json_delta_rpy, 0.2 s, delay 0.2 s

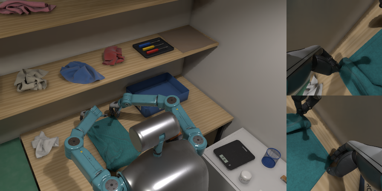R 697 -82 50, 0 0 -100, 96 28 0, 27, tips 15 26 124, 21 67 125, 4 68 125. L 709 132 62, 6 19 -98, -99 -10 -8, 0, tips 15 -43 124, 21 -45 124, 4 -49 126. Base. Camera -444 472 1311, 63 -43 -65, -53 -84 4

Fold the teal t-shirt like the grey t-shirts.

{"right": {"position": {"x": 0.7, "y": 0.9, "z": -4.5}, "rotation": {"roll": 0.1, "pitch": 0.0, "yaw": -5.0}}, "left": {"position": {"x": -0.8, "y": 6.1, "z": -9.4}, "rotation": {"roll": -3.3, "pitch": 0.9, "yaw": 0.8}, "thumb": {"thumb_x": 0.3, "thumb_y": 0.6, "thumb_z": 1.0}}}
